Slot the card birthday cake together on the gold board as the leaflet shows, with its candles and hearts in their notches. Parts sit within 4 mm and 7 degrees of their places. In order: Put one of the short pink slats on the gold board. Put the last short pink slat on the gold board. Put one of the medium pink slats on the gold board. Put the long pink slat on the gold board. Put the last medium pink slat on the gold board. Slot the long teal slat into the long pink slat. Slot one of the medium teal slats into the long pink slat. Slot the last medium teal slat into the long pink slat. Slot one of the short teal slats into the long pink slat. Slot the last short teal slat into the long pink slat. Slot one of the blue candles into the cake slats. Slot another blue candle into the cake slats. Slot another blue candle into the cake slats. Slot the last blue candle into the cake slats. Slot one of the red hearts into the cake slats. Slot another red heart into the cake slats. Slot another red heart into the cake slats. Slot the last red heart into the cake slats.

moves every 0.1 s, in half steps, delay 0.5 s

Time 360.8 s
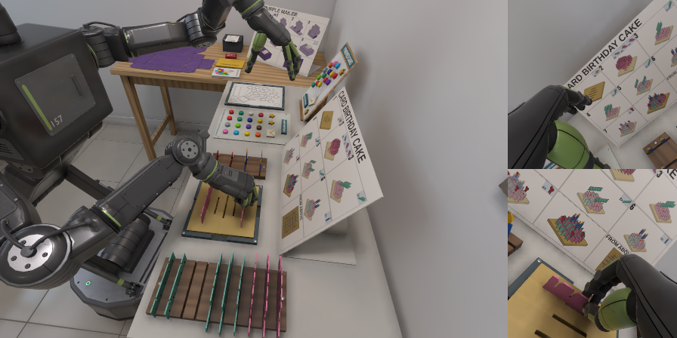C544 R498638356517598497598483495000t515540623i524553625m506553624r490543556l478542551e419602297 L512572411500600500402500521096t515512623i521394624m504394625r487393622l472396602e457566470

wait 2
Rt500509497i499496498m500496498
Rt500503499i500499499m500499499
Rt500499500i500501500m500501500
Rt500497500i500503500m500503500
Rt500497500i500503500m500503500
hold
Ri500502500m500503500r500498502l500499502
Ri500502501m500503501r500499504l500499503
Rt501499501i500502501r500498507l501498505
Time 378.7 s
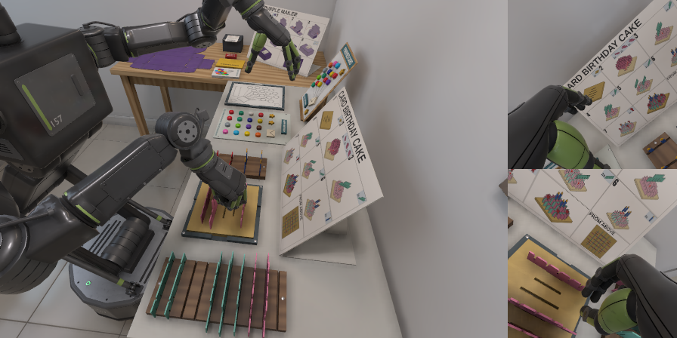C544 R488623342488599500599512489010t515535624i524559625m507559625r490541566l478539560e419587290 L512572411500600500402500521096t515512623i521394624m504394625r487393622l472396602e457566471

R545500412499498484500
R542500416499498487500
R534502430501500488500
R522510457500500490500
R510518480
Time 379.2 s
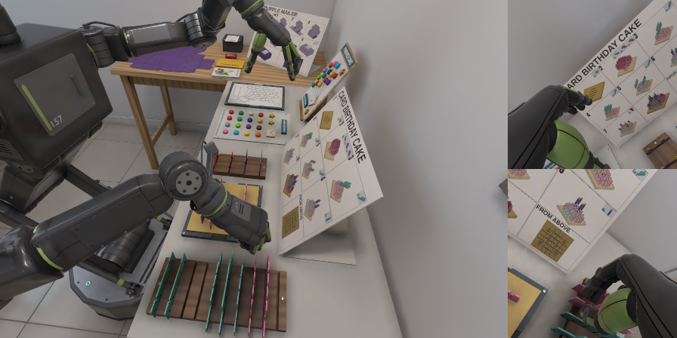C544 R502623317501600499600499491010t515535624i524559625m507559625r490541566l478539560e411587282 L512572411500600500402500521096t515512623i521394624m504394625r487393622l472396602e457566471

hold
hold
hold
R497498500
R497498500
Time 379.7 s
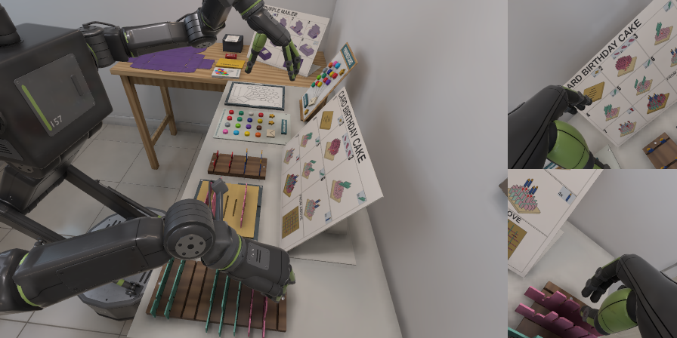C544 R512625299511599500599489492010t515535624i524559625m507559625r490541566l478539560e409588280 L512572411500600501402500521096t515512623i521394624m504394625r487393622l472396602e457566471

hold
R498498503
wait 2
R498508503
R496518502499500502500
R497522500
R499518502
R499510502
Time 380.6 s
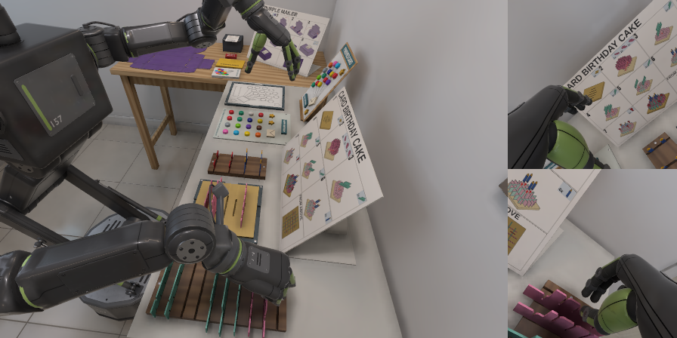C544 R512626299511599499599489492010t515535624i524559625m507559625r490541566l478539560e409589280 L512572411500600501402500521096t515512623i521394624m504394625r487393622l472396602e457566471

hold
hold
Rt500504500i500495500m499495500
hold
Rt500504500i500494500m500495500
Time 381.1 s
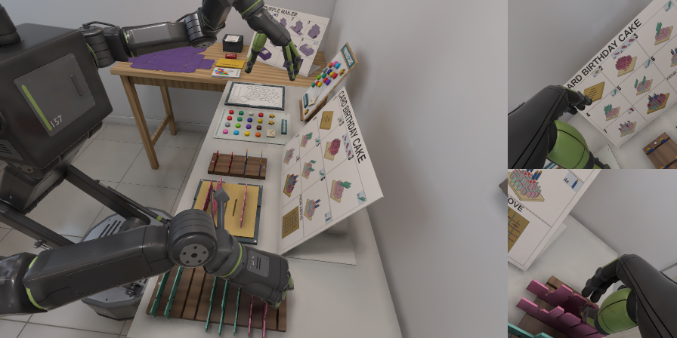C544 R512630299511599499599489492010t515535624i524559625m507559625r490541566l478539560e409591280 L512572411500600501402500521096t515512623i521394624m504394625r487393622l472396602e457566471

Rt500504500i500495500m500495500
Rt500504500
Rt501504499i499498499m500499499l501500499
Rt501510496i498496497m500497497r500500497l501500498
Rt502514494i498494497m499495497l501500497
Rm499495497r500500497
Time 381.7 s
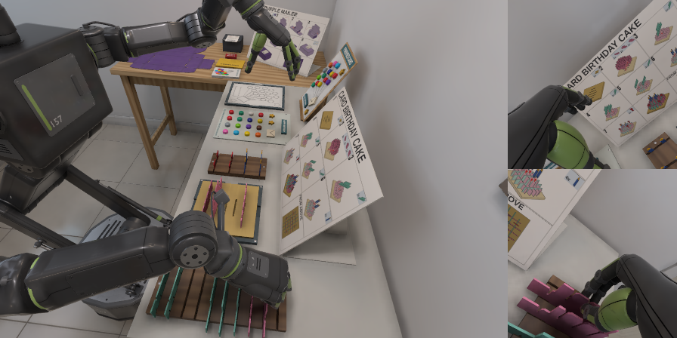C544 R512631299511599499599489492002t515538624i524554626m506555625r490541566l478539560e409591281 L512572411500600501402500521096t515512623i521394624m504394625r487393622l472396602e457566471

R497494500i498492497m499494497r500500497l501500497
R497482500t501512496r500500497e503500502
R499464502r500500497l500500498e505494504
R498442503r500500497l500500498
R496424505
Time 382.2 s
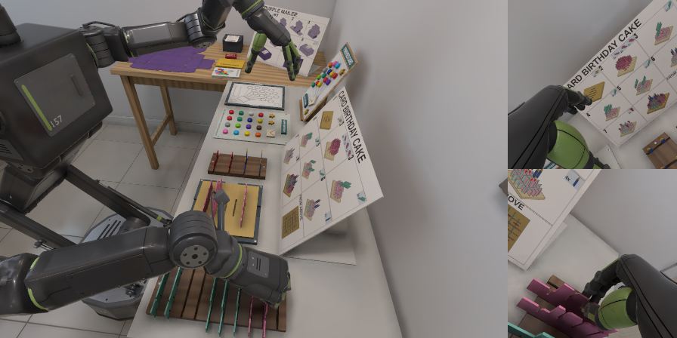C544 R512631299511599499599489492000t515540624i524553625m507553625r490541564l479539558e409591281 L512572411500600501402500521096t515512623i521394624m504394625r487393622l472396602e457566471

R490414520502500501500r500501497l500501498
R480416540
R468450568
R457490590r499501499l500501499
R453514597503500500500
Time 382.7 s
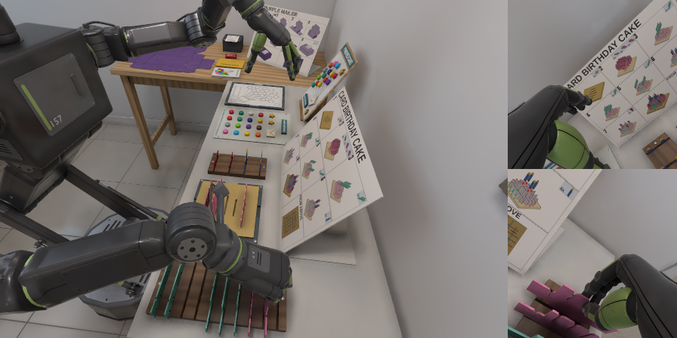C544 R512624299511599499599489492000t515540624i523552625m506553625r490540560l479539554e409589280 L512572411500600501402500521096t515512623i521394624m504394625r487393622l472396602e457566471

R453520597
R452522599r500501499l500501499
R453522602502498501500
R452522599
R453522597503500500500
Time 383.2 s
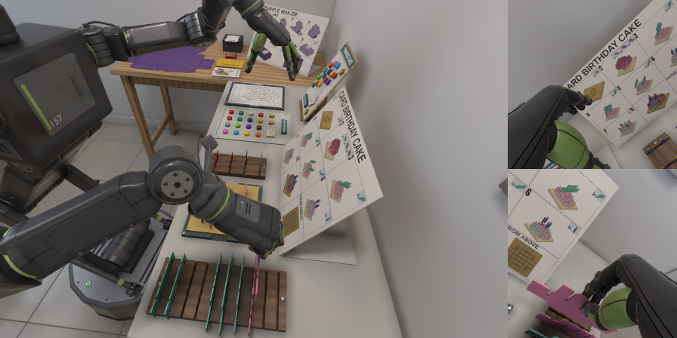C544 R506609310510599499599490492000t515540624i523552625m506553625r491541557l479540552e410583280 L512572411500600501402500521096t515512623i521394624m504394625r487393622l472396602e457566471

R457528590504500501500
R463530574
R475534548
R487534521
R495520504
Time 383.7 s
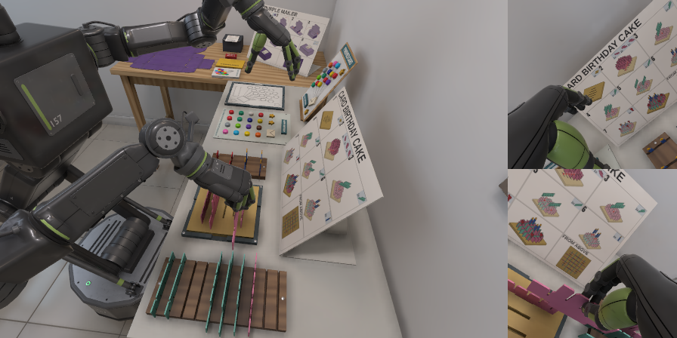C544 R492616340510599501599490492000t515540624i523552625m506553625r490543556l478542551e414587284 L512572411500600501402500521096t515512623i521394624m504394625r487393622l472396602e457566471

R497506500
hold
hold
hold
hold
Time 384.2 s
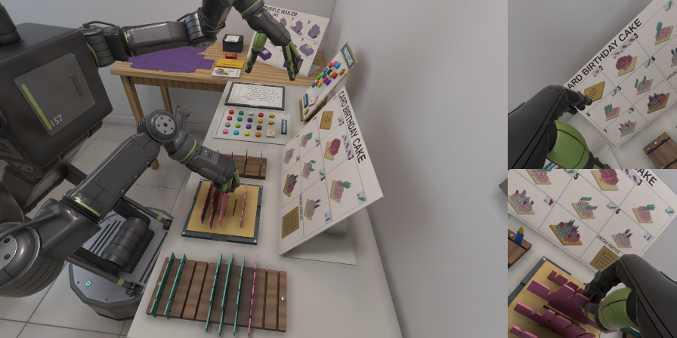C544 R485625357510599502599490492000t515540624i523552625m506553625r490543556l478542551e418593291 L512572411500600500402500521096t515512623i521394624m504394625r487393622l472396602e457566471

R500496497
hold
hold
R498498499
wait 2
R497500500500502500500
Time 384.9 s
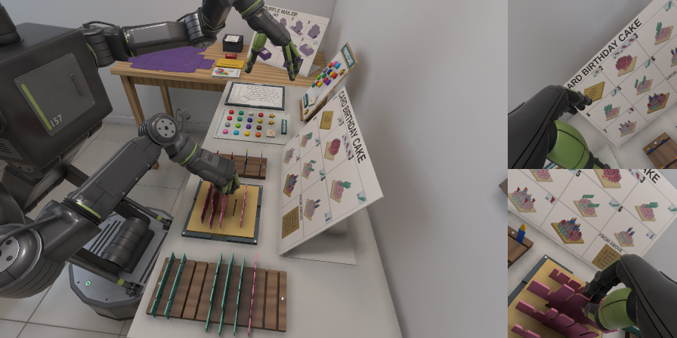C544 R485626357510599503599490492000t515540624i523552625m506553625r490543556l478542551e418593291 L512572411500600500402500521096t515512623i521394624m504394625r487393622l472396602e457566471

R496502502501506498500
R496504502
R498506503500502500500
R497508500
R497508500t500513495m500495498e499514504
R498506499e497512500
R498504499
R498500499498500499500
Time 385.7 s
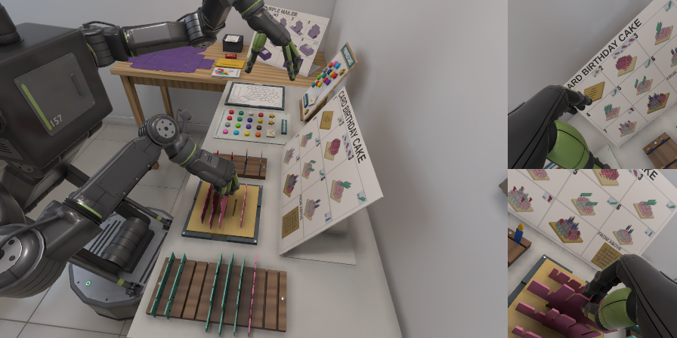C544 R485627357511599503599490489000t515540624i523552625m506553625r490543556l478542551e418594291 L512572411500600500402500521096t515512623i521394624m504394625r487393622l472396602e457566471

R497502500
R498504503496500499500
R498506503494500501500
R498506503494500501500
R499506502
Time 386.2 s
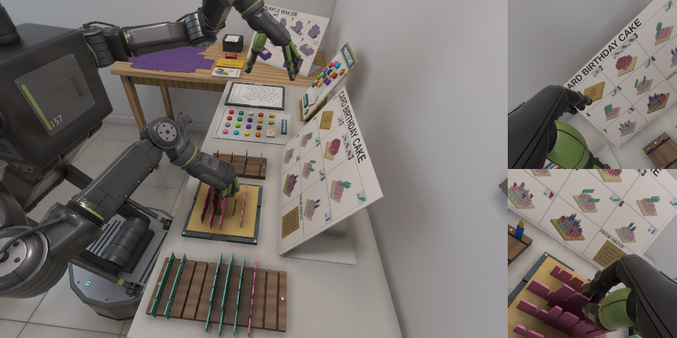C544 R485629357510599502599490489000t514540624i523552625m506553625r490543556l478542551e418596292 L512572411500600500402500521096t515512623i521394624m504394625r487393622l472396602e457566471

hold
R497500500
hold
hold
hold
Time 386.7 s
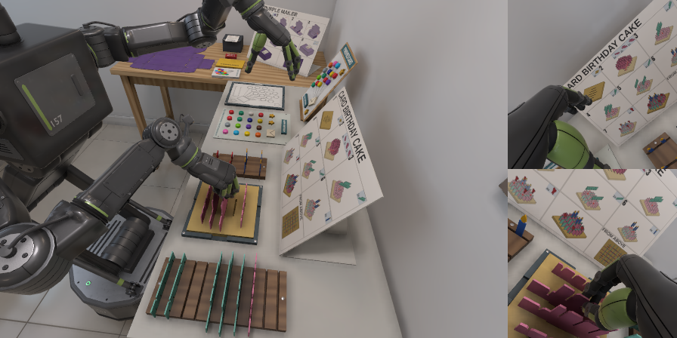C544 R485631357510599499599490489000t514540624i523552625m506553625r490543556l478542551e419596293 L512572411500600500402500521096t515512623i521394624m504394625r487393622l472396602e457566471

hold
hold
Rt501509497i499495498m500496498
Rt500503499i500498499m500499499
Rt500499500i500501500m500501500
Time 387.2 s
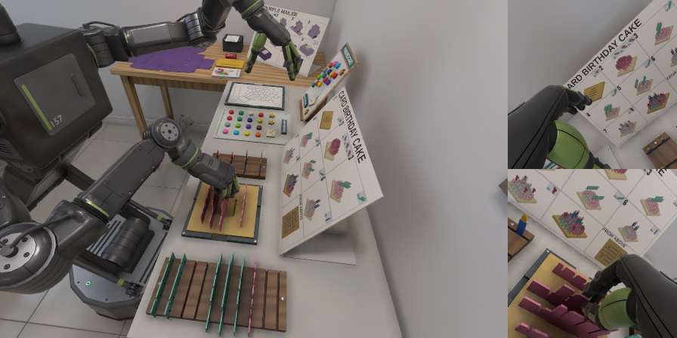C544 R485632357510599498599490489000t514540624i523552625m506553625r490543556l478542551e419596293 L512572411500600500402500521096t515512623i521394624m504394625r487393622l472396602e457566470

Rt500497500i500503500m500503500
Rt500496500i500504500m500504500
Ri500503500
Ri500504500m500503500r500499502l500499501
Rr500497503l501497503
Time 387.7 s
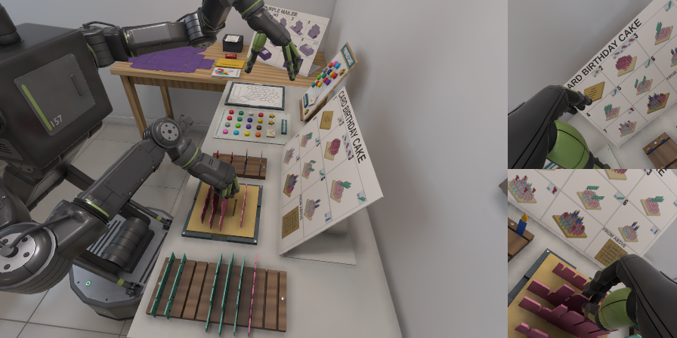C544 R485632357510599498599490489000t514540624i524553625m506554625r490543556l478542551e419596293 L512572411500600500402500521096t515512623i521394624m504394625r487393622l472396602e457566470

Rt501499500r500498506l501498505
Rr500499504
Rr500500503l500500502
Rr500500502l500500503
Rr500500502
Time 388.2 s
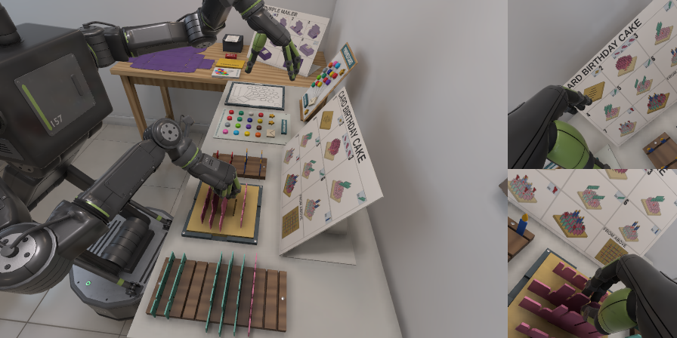C544 R485632358510599498599490489008t514535624i524558625m506558625r490542557l478541551e419596293 L512572411500600500402500521096t515512623i521394624m504394625r487393622l472396602e457566470

R498496499r500500502l500500503
R498482499r500500502
R500466497r500500502l501500501
R505458484r500500502
R510462463
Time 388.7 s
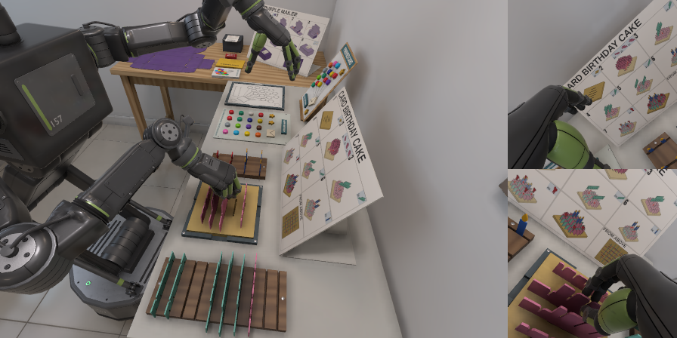C544 R485632357510599498599490489009t515535624i524559625m506559625r490540563l478539557e419596293 L512572411500600500402500521096t515512623i521394624m504394625r487393622l472396602e457566471

R520476433
R528492411500498500500
R532498402
R532498402
R531498404
